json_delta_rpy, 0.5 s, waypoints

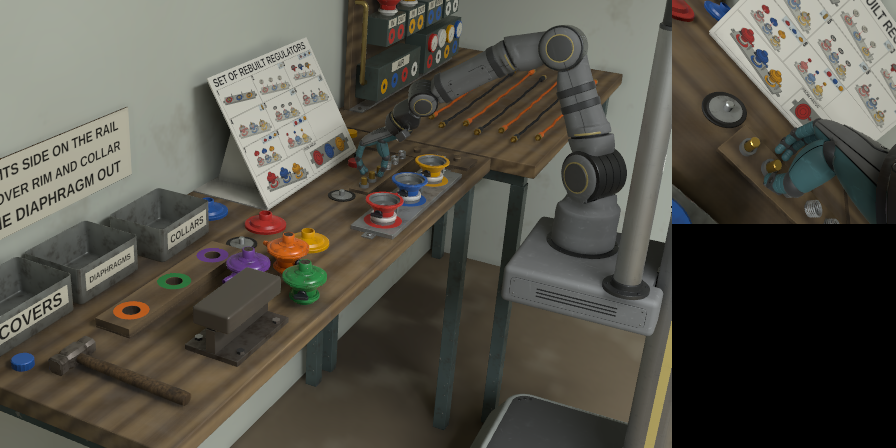R 547 9 32, 0 0 -100, 100 -3 0, 28, tips 13 19 104, 20 60 105, 5 60 105. Base. Camera -238 1887 850, 38 -82 -42, -90 -44 4

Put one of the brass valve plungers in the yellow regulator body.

{"arm": {"position": {"x": 0.0, "y": 0.1, "z": 0.1}, "grip": 0.15, "thumb": {"thumb_x": 0.1, "thumb_y": 7.8, "thumb_z": 0.0}, "index": {"index_x": 0.0, "index_y": -9.1, "index_z": 0.1}, "middle": {"middle_x": 0.0, "middle_y": -9.1, "middle_z": 0.0}}, "base": {"forward": 0.1, "left": 0.0, "turn_left": 0.0}}
